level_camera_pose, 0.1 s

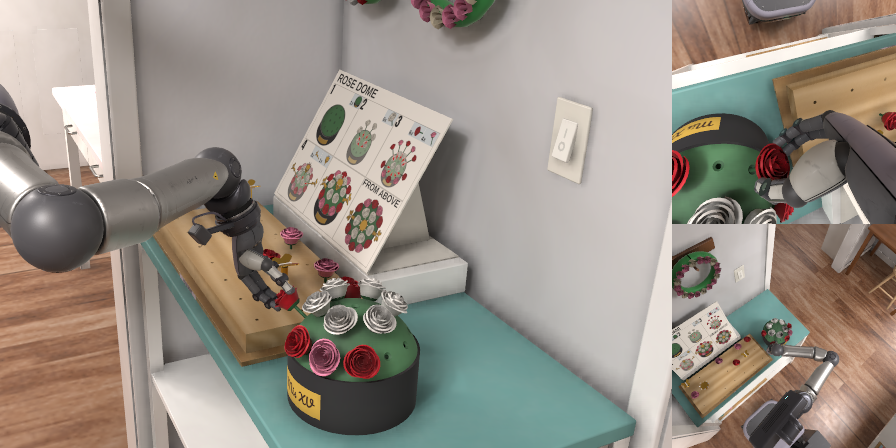R -62 532 992, 74 57 -36, -30 76 57, 36, tips 12 13 104, 20 61 105, 5 62 105, -9 36 47. Base. Camera 1503, 1 39 92, 100 -3 0
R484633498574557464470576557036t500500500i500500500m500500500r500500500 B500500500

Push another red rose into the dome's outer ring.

R486634498574557464470576558020t500511498i499495499m500494498
